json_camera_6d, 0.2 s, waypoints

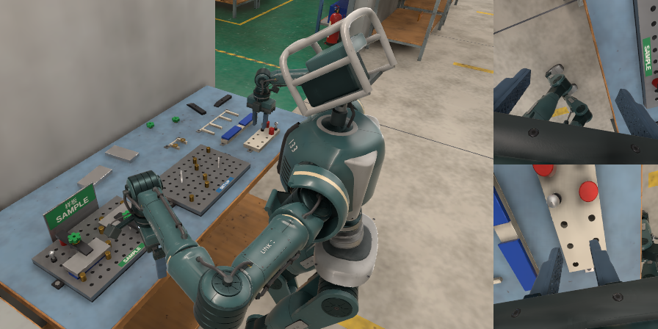R 54 -171 1664, -4 80 60, 86 34 -39, 36. L -222 215 944, -4 80 60, -46 -55 70, 110. Base. Camera 941, 5 -80 -60
{"right": {"position": [0.054, -0.171, 1.664], "rotation": [0.512, -0.496, 0.702, 0.858, 0.337, -0.388], "gripper": 0.036}, "left": {"position": [-0.222, 0.215, 0.944], "rotation": [-0.887, 0.245, -0.392, -0.461, -0.547, 0.699], "gripper": 0.110}, "base": [0.000, 0.000, 0.000]}

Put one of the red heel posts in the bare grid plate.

{"right": {"position": [0.095, -0.178, 1.692], "rotation": [0.513, -0.498, 0.699, 0.858, 0.334, -0.391], "gripper": 0.036}, "left": {"position": [-0.221, 0.215, 0.945], "rotation": [-0.887, 0.245, -0.390, -0.459, -0.547, 0.700], "gripper": 0.110}, "base": [0.000, 0.000, 0.000]}
